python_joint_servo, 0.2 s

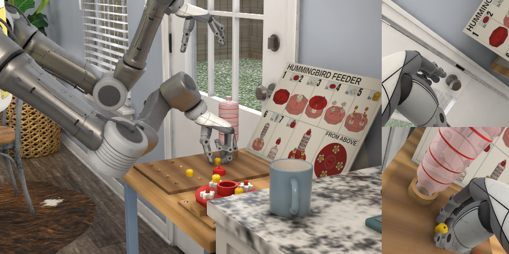R joints 46 25 -56 99 18 -85 68, 676 -51 26, 0 0 -100, 100 -1 0, 14, tips 16 35 134, 25 65 135, 7 65 135, -11 44 71. L joints 54 1 -1 105 -16 -111 -2, 698 213 312, 18 26 -95, -98 3 -18, 104, tips 9 10 133, 25 -112 135, 6 -113 135, -11 -113 131. Torso joints 725. Base. Camera 280 -1519 508, 21 95 -25, 98 -22 -1
right.servo_j([0.799, 0.438, -0.978, 1.722, 0.312, -1.488, 1.190])
right.gripper.move(0.014)
right.move_thumb(0.016, 0.035, 0.134)
right.move_index(0.025, 0.065, 0.135)
right.move_middle(0.007, 0.065, 0.135)
right.move_ring(-0.011, 0.044, 0.071)
left.servo_j([0.945, 0.023, -0.013, 1.839, -0.286, -1.943, -0.027])
left.gripper.move(0.104)
left.move_thumb(0.009, 0.010, 0.133)
left.move_index(0.025, -0.112, 0.135)
left.move_middle(0.006, -0.113, 0.135)
left.move_ring(-0.011, -0.113, 0.131)
torso.move(0.725)
base.move(0.000, 0.000, 0.000)

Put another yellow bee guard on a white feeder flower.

right.gripper.move(0.000)
right.move_thumb(0.017, 0.039, 0.134)
right.move_index(0.025, 0.060, 0.135)
right.move_middle(0.007, 0.060, 0.135)
